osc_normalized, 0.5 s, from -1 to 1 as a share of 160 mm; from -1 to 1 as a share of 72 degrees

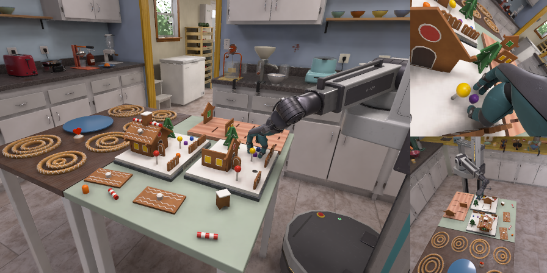R 317 490 25, 1 -2 -100, 98 -18 1, 33, tips 15 24 122, 24 72 123, 6 72 123, -8 30 72, -18 31 64. Base. Camera -118 1189 452, 65 -64 -41, -69 -72 1

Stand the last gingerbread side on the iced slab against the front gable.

[0.179, -0.081, 0.314, -0.020, 0.003, 0.053, 0.36, -0.001, 0.019, 0.000, -0.005, -0.025, -0.001, 0.000, -0.016, -0.001, -0.001, 0.001, 0.023, -0.003, 0.010, 0.041, 0.000, 0.000, 0.000]
